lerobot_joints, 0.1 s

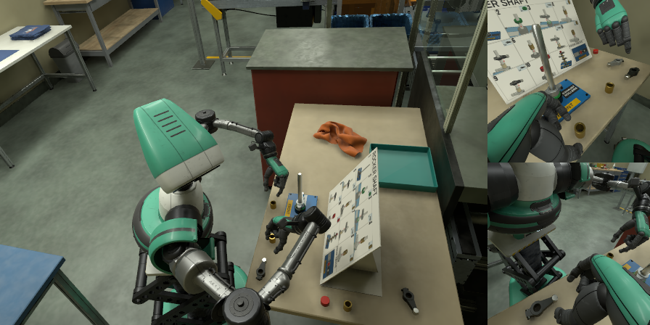R joints 121 58 -102 110 144 -90 -47, 345 -157 970, -44 -17 -88, -30 95 -3, 30, tips 15 16 125, 15 78 125, 7 44 74, -9 40 66, -21 39 60. L joints 66 77 -53 128 110 -57 8, 391 125 917, -35 -36 -87, -72 69 1, 25, tips 15 -19 125, 15 -75 125, 6 -43 74, -10 -40 66, -21 -39 60. Torso joints 173. Base. Camera 292 -817 1922, 0 75 -66, 99 -10 -12
{"right_j1.pos": 120.6, "right_j2.pos": 58.3, "right_j3.pos": -102.0, "right_j4.pos": 109.7, "right_j5.pos": 143.6, "right_j6.pos": -90.2, "right_j7.pos": -46.9, "right_grip.pos": 31, "right_thumb_x.pos": 14.8, "right_thumb_y.pos": 16.1, "right_thumb_z.pos": 124.5, "right_index_x.pos": 14.9, "right_index_y.pos": 77.9, "right_index_z.pos": 125.3, "right_middle_x.pos": 6.6, "right_middle_y.pos": 43.9, "right_middle_z.pos": 73.9, "right_ring_x.pos": -9.5, "right_ring_y.pos": 40.3, "right_ring_z.pos": 65.9, "right_little_x.pos": -21.2, "right_little_y.pos": 39.0, "right_little_z.pos": 59.6, "left_j1.pos": 66.3, "left_j2.pos": 77.0, "left_j3.pos": -52.5, "left_j4.pos": 128.1, "left_j5.pos": 110.2, "left_j6.pos": -56.9, "left_j7.pos": 8.4, "left_grip.pos": 26, "left_thumb_x.pos": 15.4, "left_thumb_y.pos": -18.7, "left_thumb_z.pos": 124.6, "left_index_x.pos": 15.3, "left_index_y.pos": -74.7, "left_index_z.pos": 125.1, "left_middle_x.pos": 6.3, "left_middle_y.pos": -43.5, "left_middle_z.pos": 74.4, "left_ring_x.pos": -9.9, "left_ring_y.pos": -40.3, "left_ring_z.pos": 66.2, "left_little_x.pos": -21.5, "left_little_y.pos": -39.1, "left_little_z.pos": 59.9, "t1.pos": 172.9, "forward.pos": 0.0, "left.pos": 0.0, "turn_left.pos": 0.0}

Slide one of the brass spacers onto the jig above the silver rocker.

{"right_j1.pos": 117.7, "right_j2.pos": 56.1, "right_j3.pos": -102.5, "right_j4.pos": 109.1, "right_j5.pos": 142.4, "right_j6.pos": -94.1, "right_j7.pos": -54.2, "right_grip.pos": 31, "right_thumb_x.pos": 14.9, "right_thumb_y.pos": 16.4, "right_thumb_z.pos": 124.5, "right_index_x.pos": 14.9, "right_index_y.pos": 78.1, "right_index_z.pos": 125.3, "right_middle_x.pos": 6.6, "right_middle_y.pos": 43.9, "right_middle_z.pos": 74.0, "right_ring_x.pos": -9.5, "right_ring_y.pos": 40.0, "right_ring_z.pos": 65.3, "right_little_x.pos": -21.0, "right_little_y.pos": 39.0, "right_little_z.pos": 59.6, "left_j1.pos": 65.9, "left_j2.pos": 76.9, "left_j3.pos": -52.9, "left_j4.pos": 127.9, "left_j5.pos": 109.9, "left_j6.pos": -56.6, "left_j7.pos": 8.1, "left_grip.pos": 26, "left_thumb_x.pos": 15.5, "left_thumb_y.pos": -18.7, "left_thumb_z.pos": 124.6, "left_index_x.pos": 15.2, "left_index_y.pos": -74.8, "left_index_z.pos": 125.0, "left_middle_x.pos": 6.3, "left_middle_y.pos": -43.4, "left_middle_z.pos": 74.4, "left_ring_x.pos": -9.9, "left_ring_y.pos": -41.0, "left_ring_z.pos": 66.1, "left_little_x.pos": -21.0, "left_little_y.pos": -39.9, "left_little_z.pos": 59.5, "t1.pos": 175.5, "forward.pos": 0.0, "left.pos": 0.0, "turn_left.pos": 0.0}
